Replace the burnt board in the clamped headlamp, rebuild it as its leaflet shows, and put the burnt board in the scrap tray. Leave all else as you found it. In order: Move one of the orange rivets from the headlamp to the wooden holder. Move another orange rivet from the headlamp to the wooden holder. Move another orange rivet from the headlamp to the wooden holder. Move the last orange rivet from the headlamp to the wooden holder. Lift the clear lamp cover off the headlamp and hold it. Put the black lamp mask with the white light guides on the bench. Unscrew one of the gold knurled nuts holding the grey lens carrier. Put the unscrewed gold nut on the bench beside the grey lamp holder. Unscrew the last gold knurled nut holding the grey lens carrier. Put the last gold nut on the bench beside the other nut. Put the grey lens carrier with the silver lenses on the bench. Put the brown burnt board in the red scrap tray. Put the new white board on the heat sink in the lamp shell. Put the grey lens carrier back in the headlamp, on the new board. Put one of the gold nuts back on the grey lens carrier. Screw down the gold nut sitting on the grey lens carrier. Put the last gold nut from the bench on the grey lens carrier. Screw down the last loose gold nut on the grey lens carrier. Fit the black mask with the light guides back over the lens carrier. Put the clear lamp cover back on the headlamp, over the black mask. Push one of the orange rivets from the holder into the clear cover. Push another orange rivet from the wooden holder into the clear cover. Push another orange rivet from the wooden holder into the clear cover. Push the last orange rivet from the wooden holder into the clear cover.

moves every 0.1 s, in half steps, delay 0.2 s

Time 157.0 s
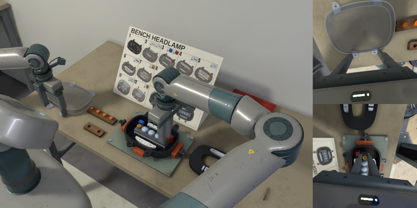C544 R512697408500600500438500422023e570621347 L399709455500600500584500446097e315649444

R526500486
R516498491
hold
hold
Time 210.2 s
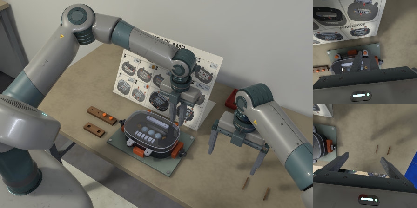C544 R563683375500600500584500446128e588632296 L523692424500600500584500446023e443606448

L398470527
L373496534e388490549
L363514536e380498550
L358520536e376502546
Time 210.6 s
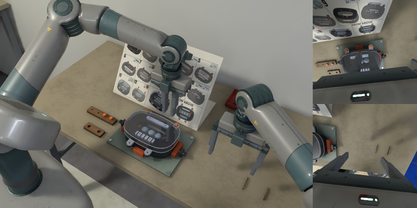C544 R563683375499600500584501446128e588632296 L513681427501600501584500446023e434600450

L357524534e372510543
L357522534e370516538
L356524535e366524535
L356524537e364528529
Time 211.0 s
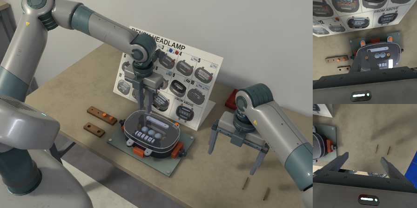C544 R563683375499600500584501446128e588632296 L490685433501600501584499446023e413599457

L358524536e362532521
L360524535e362538515
L375530531e377542510
L403540524
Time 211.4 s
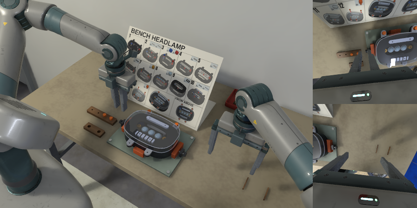C544 R563683375500600500584501446128e589632296 L467689439501600500584499446023e389603462

L437552516
L466562507
L484562503
L493556499
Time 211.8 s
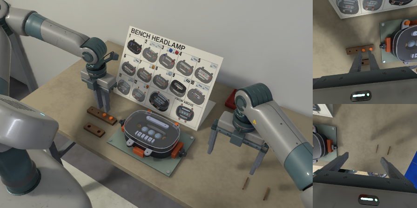C544 R562683375500600500584500446128e588632296 L452696443501600500584499446023e371610464

L497540499
hold
hold
hold
